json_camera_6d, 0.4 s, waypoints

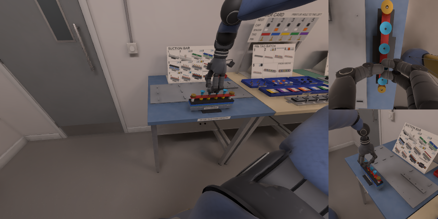R 261 -107 628, 1 78 62, 10 62 -78, 0, tips 0 -10 157, 15 5 159, -15 5 159. Base. Camera 428, 0 -78 -63
{"arm": {"position": [0.261, -0.107, 0.628], "rotation": [0.995, -0.069, 0.075, 0.102, 0.621, -0.777], "gripper": 0.000, "thumb": [0.000, -0.010, 0.157], "index": [0.015, 0.005, 0.159], "middle": [-0.015, 0.005, 0.159]}, "base": [0.000, 0.000, 0.000]}

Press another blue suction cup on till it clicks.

{"arm": {"position": [0.262, -0.101, 0.632], "rotation": [0.995, -0.068, 0.076, 0.102, 0.620, -0.778], "gripper": 0.000, "thumb": [0.000, -0.009, 0.158], "index": [0.015, 0.005, 0.160], "middle": [-0.015, 0.006, 0.160]}, "base": [0.000, 0.000, 0.000]}
